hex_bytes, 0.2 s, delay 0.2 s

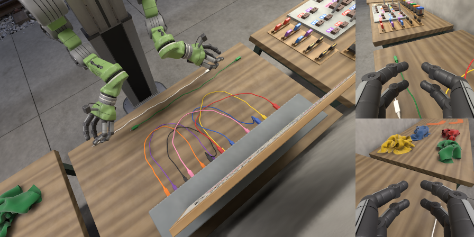R -378 575 209, -42 52 -74, -87 -1 49, 20, tips 18 -18 146, 18 18 146, -18 17 146, -18 -18 146. L 126 575 577, 85 49 18, 20 2 -98, 21, tips 18 18 147, 18 -19 147, -18 -18 147, -18 18 147. Base. Camera 710, -9 90 43, 100 10 0

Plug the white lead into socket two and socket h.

7358ED8A768B8178EFD718008008008008008008008008008008008006EC7358109727F0716D59800800800800800800800800800800800800800800800
